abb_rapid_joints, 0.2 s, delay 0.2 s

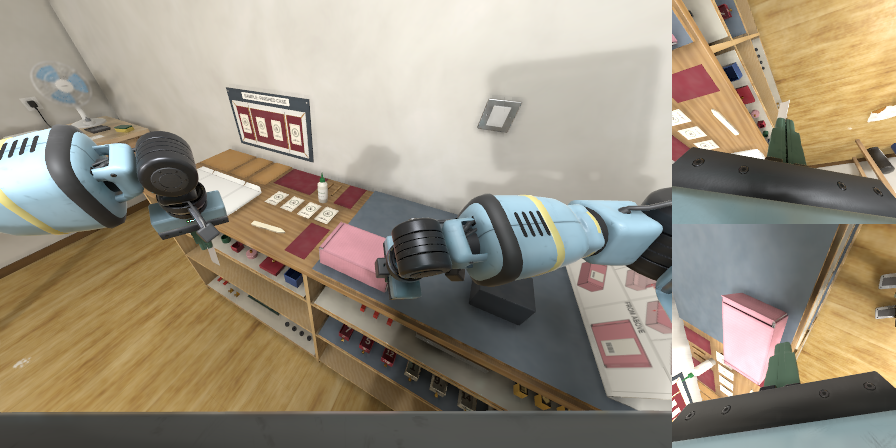R joints 101 36 -100 127 60 -84 3, 407 -124 159, 42 -2 -91, -91 -2 -42, 0. L joints 110 53 -96 114 83 -94 92, 444 281 234, 18 19 -97, -52 85 7, 0. Torso joints 511. Base. Head 0 41. Camera 106 -1 584, 75 0 -66, 0 -100 0
T_ROB_R: MoveAbsJ [100.6,35.9,-100.4,127.0,60.5,-84.0,3.2], vmax, fine, tool0;
T_ROB_R: g_MoveTo 0.0;
T_ROB_L: MoveAbsJ [110.0,52.6,-96.0,114.1,82.8,-94.1,91.8], vmax, fine, tool0;
T_ROB_L: g_MoveTo 0.1;
Set_torso [510.9];
Set_base [0.0,0.0,0.0];
Set_head [-0.1,41.3];

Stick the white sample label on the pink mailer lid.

T_ROB_R: MoveAbsJ [99.9,39.2,-97.5,117.6,68.4,-79.6,-1.5], vmax, fine, tool0;
T_ROB_R: g_MoveTo 0.4;
T_ROB_L: MoveAbsJ [110.3,40.0,-102.7,123.2,62.0,-89.5,77.5], vmax, fine, tool0;
T_ROB_L: g_MoveTo 0.0;
